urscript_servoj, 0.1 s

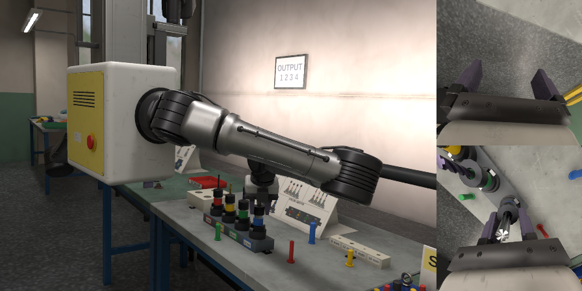R joints 66 53 -87 135 56 -70 33, 388 -148 129, 24 29 -93, 78 -63 1, 35. L joints -20 53 12 144 60 -110 38, 257 369 118, 0 0 -100, 0 -100 0, 94. Torso joints 350. Base. Camera -395 -918 458, 62 78 -13, 78 -62 4
servoj([1.1573, 0.9277, -1.5222, 2.3531, 0.9812, -1.2176, 0.5770]) # right
rq_move(161) # right
servoj([-0.3433, 0.9311, 0.2026, 2.5103, 1.0394, -1.9274, 0.6631]) # left
rq_move(0) # left
set_torso([0.350])
set_base([0.000, 0.000, 0.0000])

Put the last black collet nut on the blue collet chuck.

servoj([1.0937, 0.8580, -1.4768, 2.3939, 0.8296, -1.4175, 1.0548]) # right
rq_move(193) # right
servoj([-0.3410, 0.9310, 0.2005, 2.5104, 1.0396, -1.9278, 0.6644]) # left
set_base([0.000, 0.000, -0.0001])
